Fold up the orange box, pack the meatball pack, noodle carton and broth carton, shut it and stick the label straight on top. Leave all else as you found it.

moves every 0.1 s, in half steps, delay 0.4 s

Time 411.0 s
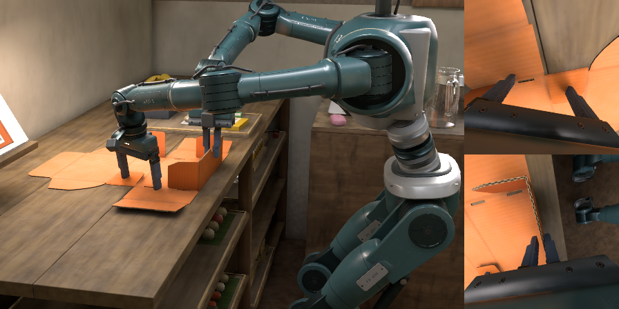C517 R485624652500600500598500478009e518541714 L443634629508598517422496562102e492564571

R504518501 L492496501494494497500
R504522501 L474492508490480500500
R504524501 L460490512488472502500
L458490512488470502500
L460488508487468504500
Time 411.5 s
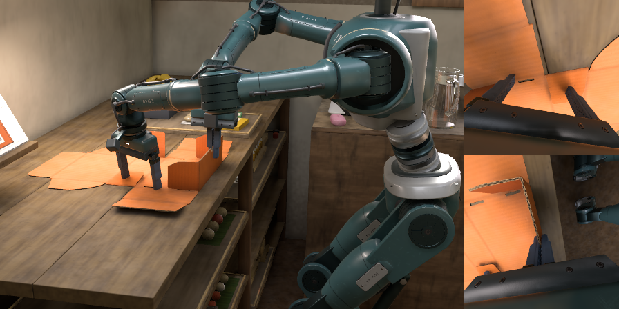C517 R486624652498600500598502478003e518539714 L443634629509598517422497562103e492564571

L463486503487468504500
L471480492487470504500e497482532
L479474481487470504500e500472512
L487478482491478505500e498480500
hold
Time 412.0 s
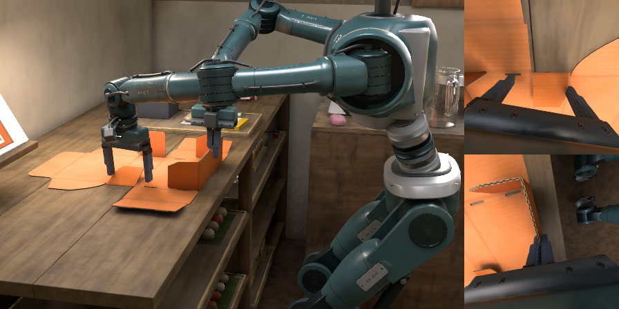C517 R486624652498600500598502478003e518539714 L434631631504600508409500542102e491562583

hold
hold
hold
hold
hold
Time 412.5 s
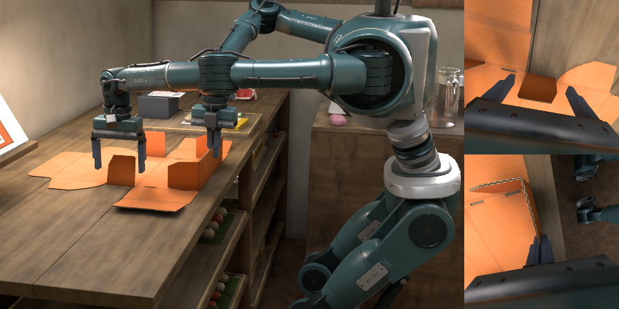C517 R486624652498600500598502478003e519539714 L430625628500600500402500522102e491558586

L498506500
hold
hold
hold
L500502484
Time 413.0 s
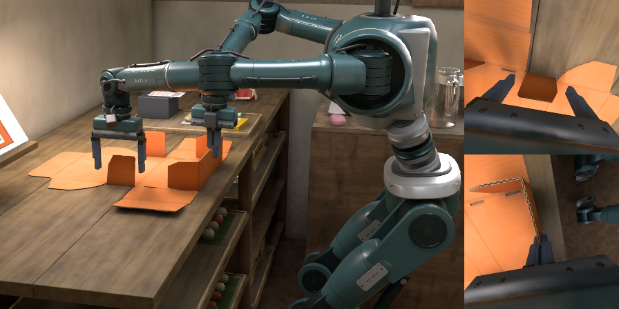C517 R486624652498600500598502478003e519539714 L430625628499600500402500522102e491558586

L505500468
L512500472
L520500487
L523496493
L521490493
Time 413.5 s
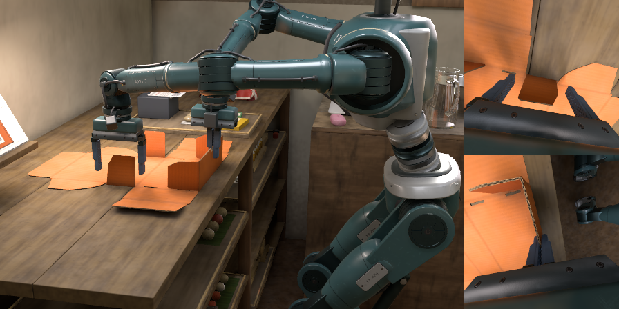C517 R486624652498600500598502478003e519539714 L430626626500600500403500522102e491558585

L521482495500498498500
L525476496500496500497
L529474496500492500500
L533476495500490498491e508472471
L537480497500488498500e508474473
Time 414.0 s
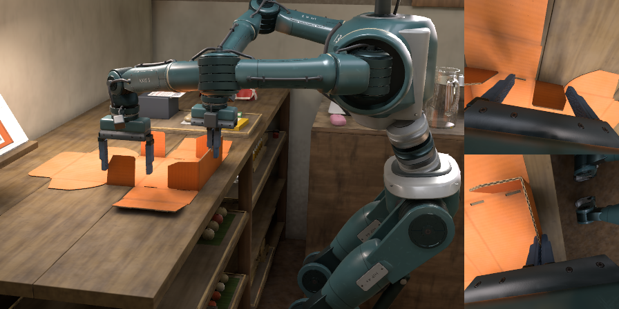C517 R486624652498600500598502478003e519539714 L436624623500600500402500522102e491556575

L539484496500486500494e509486469
L541490494500486500500e511488467
L546498491500486498496
L546508489
L542514488500496500488
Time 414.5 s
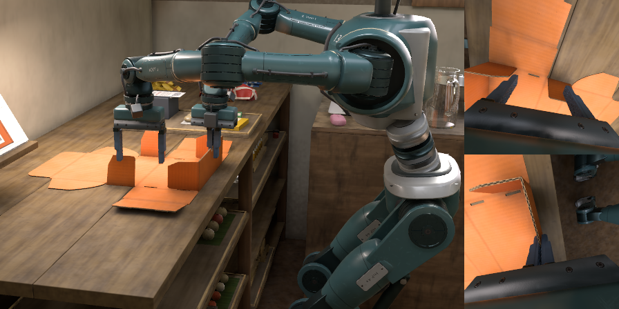C517 R486624652498600500598502478003e518539714 L445617622499600500401499513088e493550567

L529514492
L521520495
L513526496499502496500
L509530495
hold
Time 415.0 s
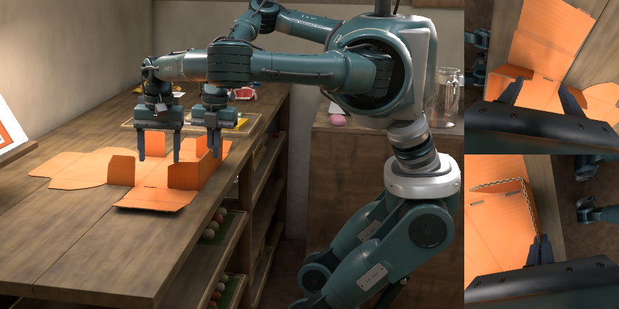C517 R486624652498600500598502479003e519539714 L456617619498600501400498505068e497548558

hold
hold
L510504501
L503480509496502497535
L462470523498508500500
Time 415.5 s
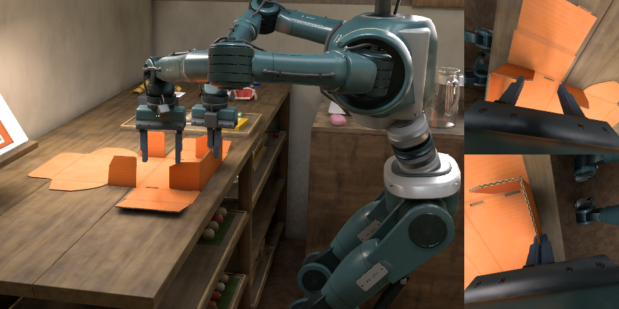C517 R487624652499600500598501480003e518539714 L457617619499600501400499505067e497548556

L416472534500514500500e477490569
L396490535500516500500
L394502531500516500500
L412530523500512500500
L435558516500508500500
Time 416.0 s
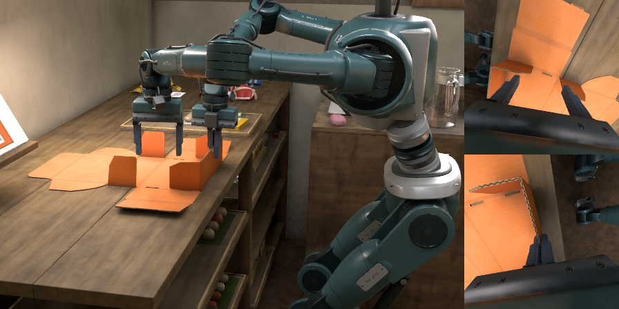C517 R487624652498600500598502480003e519539714 L453612622500600500400500508089e496547560

L462572508
L485568504502502502500
L496544499
L498518498
hold
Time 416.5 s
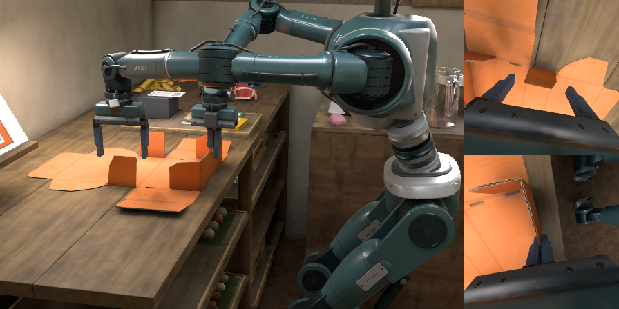C517 R487624652499600500598501480003e519539714 L431619629501600500402501519102e491554584

L498504502
hold
hold
L512502498
L527502496e502484462
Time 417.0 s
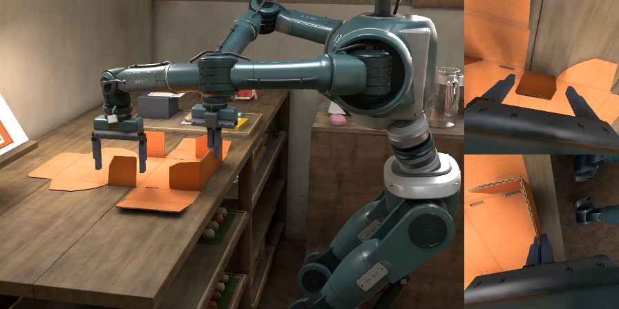C517 R487624652499600500598501480003e518539714 L430626629500600500402500520102e491559586

L529500492
L527500494
L523496495
L523490495
L525484494498502498500
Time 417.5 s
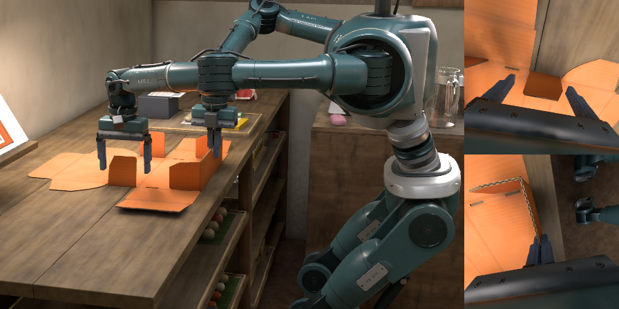C517 R487624652499600500598501480003e518539714 L434626628500600500402499520102e491557582

L529480492498504498496
L534478491499506496500
L540480490499508494490
L542484488499512494500
L545492486499512494493e508484471
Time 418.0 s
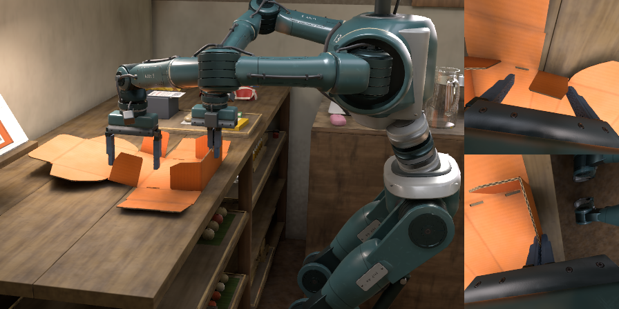C517 R487624652499600500598501480003e518539714 L440622627498600500402498520104e491554574

L547498485499512494500
L549506483499512494494
L551516483499510494500
L547524485499504496488
L534526491
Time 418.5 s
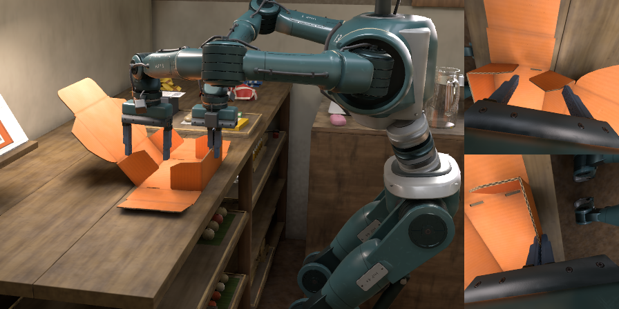C517 R487624652499600500598501480003e519539714 L449615624497600501404497528087e494549566

L519524495
L511526496
L511530496
L509532495497500493500
hold
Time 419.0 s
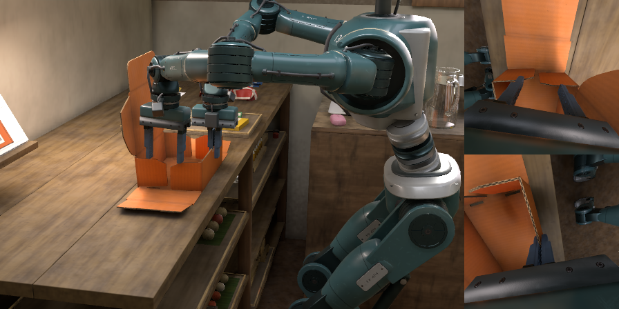C517 R487624652499600500598501480003e519539714 L459617621497600501406497533069e497548557

hold
R500516502501506496517
R500506502
R498482498
R498458502
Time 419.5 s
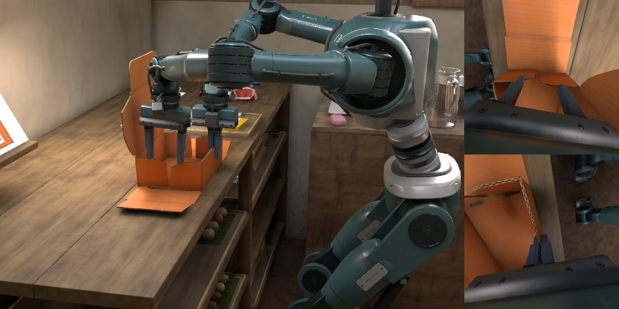C517 R487624652499600500598501480003e518539714 L459617621498600500406497533068e497548557

R498440524500510500500
R496430552500520500500e525454546
R491452586500542500500e533460564
R486486607500562498480e535478574
R484504619500574498500e539490579
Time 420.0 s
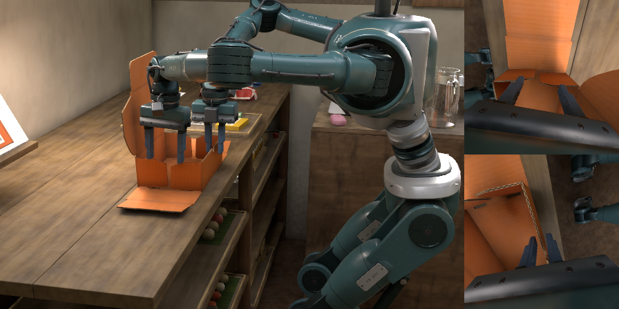C517 R487620653500600500597500477020e519538715 L459617621498600500406498533069e497548557

R484506621500574498500e540494573
R484508621500572500500e542498569
R484508621500572500500e543500563
R484514619500574498500e540506557
R484522619500574498500e538526558
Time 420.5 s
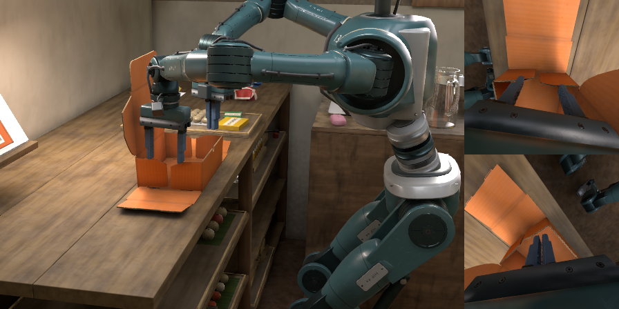C517 R485612679500600500575500434000e528530732 L459617621498600500406498533069e497548557

R489542612500574500500e532548557
R493562602500572500500e529558551
R495574574500554500500
R495574544500532500500
R495564519502514500500
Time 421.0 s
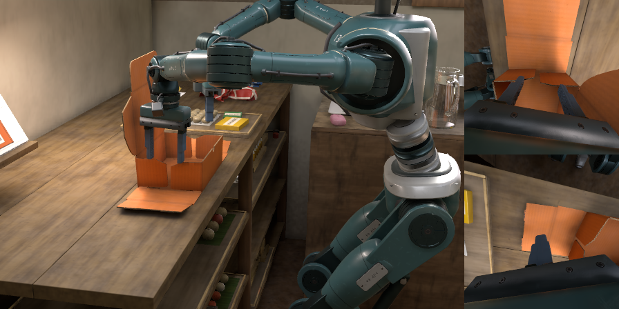C517 R481615711500600500517500401000e539532749 L459617621498600500406498533069e497548557

R497550508502504500500
R498528500500500500500
R498512498
hold
hold
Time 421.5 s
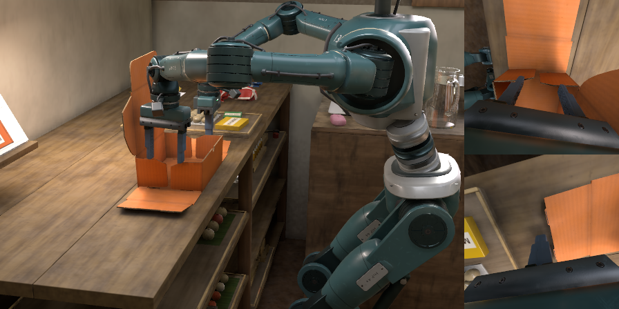C517 R481633725500600500481500402000e542544756 L459617621498600500406498533069e497548557

R495502495
R493502491
R492502483
R493498479
R494480475
R494460471
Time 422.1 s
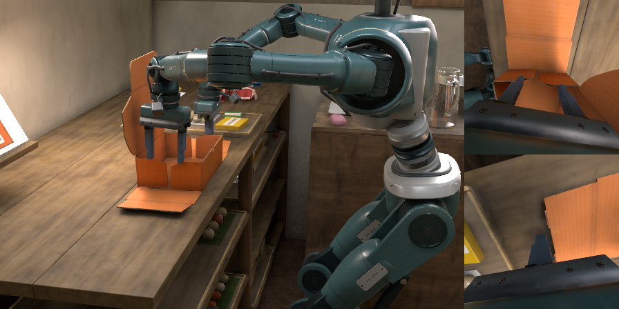C517 R481635725500600500481500402000e541546755 L459617621498600500406498533069e497548557

R493454465
R494460461
R491466454
R490474444
R487484435
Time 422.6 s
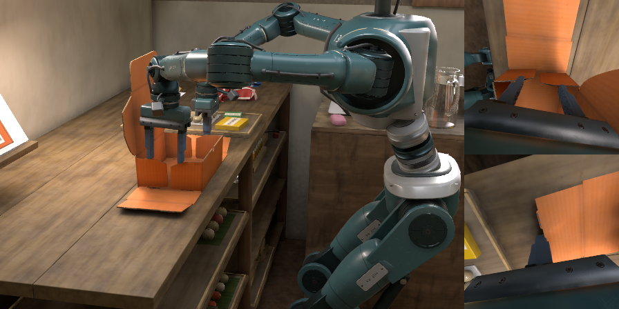C517 R480631721500600501481501402000e539545754 L459617621498600500406498533069e497548557

R488490433498500498512
R490476448
R493464465500500500525
R493462467
R492468462500500500521e489478476
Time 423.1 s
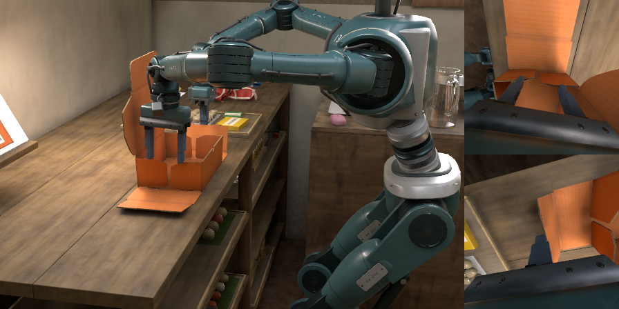C517 R477622709500600500481500402000e536541749 L459617621498600500406498533069e497548557

R490474458
R490482456500500500516
R489490454
R489496454500500500516
R489506454
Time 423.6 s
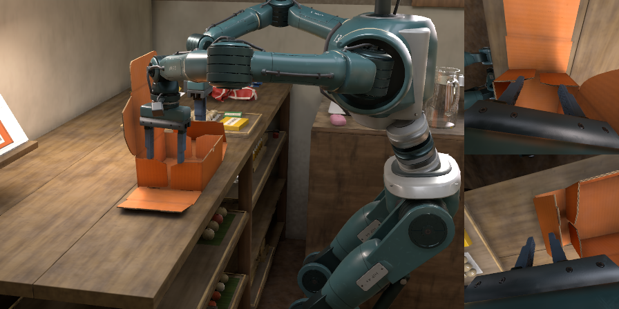C517 R475613699500600500481500402033e532537743 L459617621498600500406498533069e497548557

R490514456498500500516
R490522458
R492526462500500500490e482508469
R493530469
R494532475500500500483
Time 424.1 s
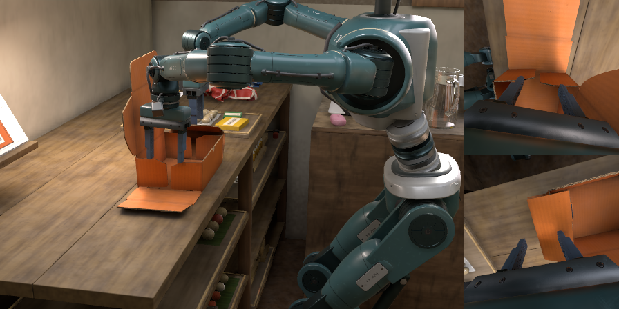C517 R473610687500600500481500402062e527536735 L459617621498600500406498533069e497548557

R494536485
R495538491500500500488
R496538497501500504500
R496536501504500513487
R495532505505500523500
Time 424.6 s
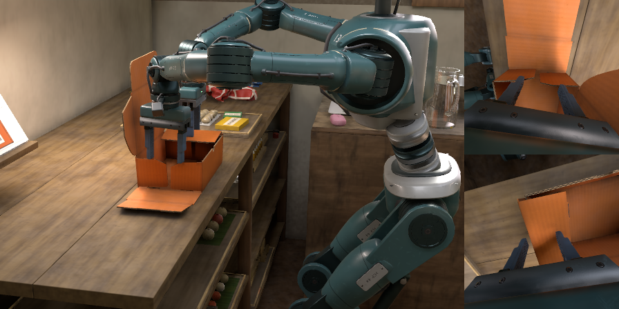C517 R472617678500600500481500402052e523539728 L459617621498600500406498533069e497548557

R493524505505500531491e509476507
R493518507507500535500
R493514505506500537491
R493514509505500535500e506494511
R491514507505500535490e504514517
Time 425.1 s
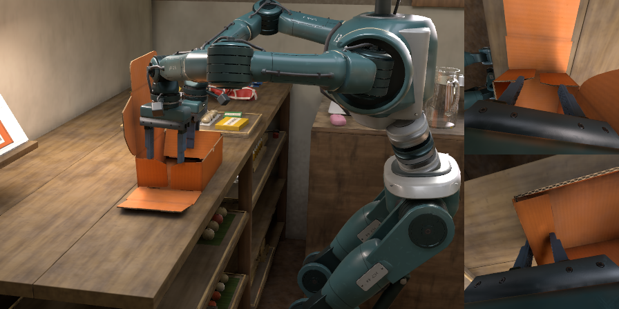C517 R471625677490600502481500402032e522541728 L459617621498600500406498533069e497548557

R491522507503500523490e499522510
R491532505501500508492
R493540503
R494544501
R496542499
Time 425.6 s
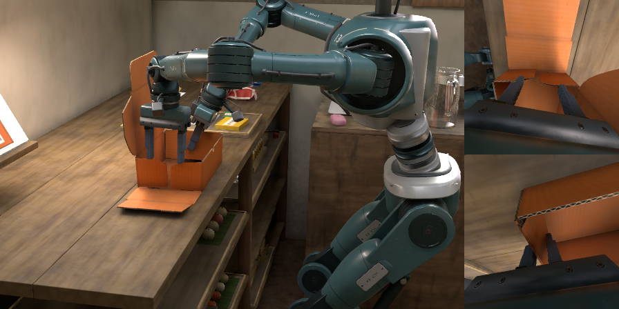C517 R470626679459591508481501402017e524536730 L459617621498600500406498533069e497548558

R498540500498500498497
R498542500
R498548500e492538499
R498548500e494536501
Re494532499 L507532497
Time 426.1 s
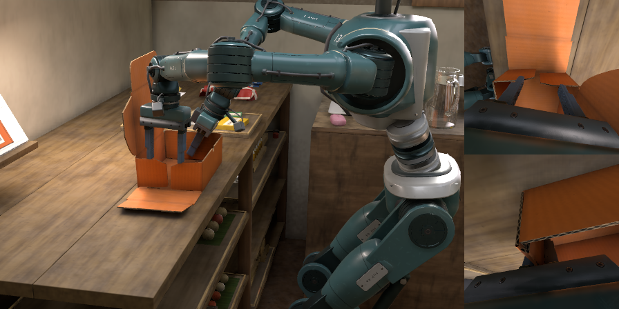C517 R470631680455589509482501402011e524540730 L459617621498600500406498533069e497548557

hold
hold
R496530499 L507516497
R496520499 L505500493501498496500
L498480471500484498500
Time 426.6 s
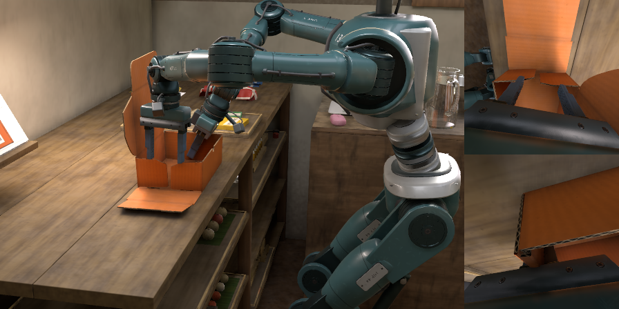C517 R470632680456589509482500402010e524542731 L459617621498600500406498533068e497548558

R496518501 L489464450500466500500e520478465
L488472433500444500500e528480452
L493496426500428500460e530492448
L494508420500420500460
L494508420500420500460
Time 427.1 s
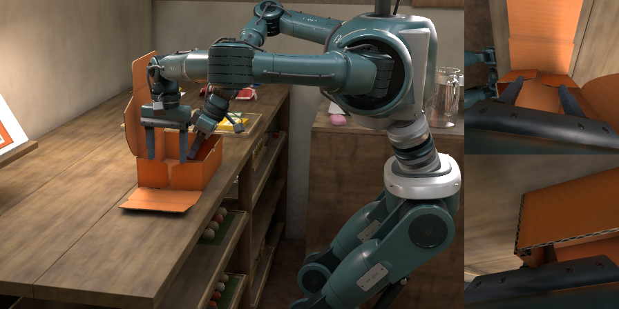C517 R470632680457590508482501402010e524543732 L460615619500600500404500529070e498548555

L494512422500420500460
L491518424500420500460
L484530429500420500460e523508471
L480538434500420500467e517510478
L477542440500420500500e510512487
